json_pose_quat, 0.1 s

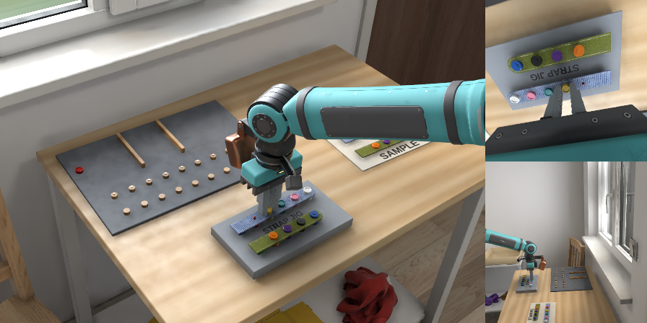R 554 22 52, 0 0 -100, 30 95 0, 16. Base. Camera 91 809 923, 43 -64 -64, -81 -59 4
{"arm": {"position": [0.554, 0.022, 0.052], "rotation": [0.002, 0.152, 0.988, 0.000], "gripper": 0.016}, "base": [0.000, 0.000, 0.000]}

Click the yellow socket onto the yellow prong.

{"arm": {"position": [0.553, 0.022, 0.041], "rotation": [0.000, 0.152, 0.988, -0.001], "gripper": 0.000}}
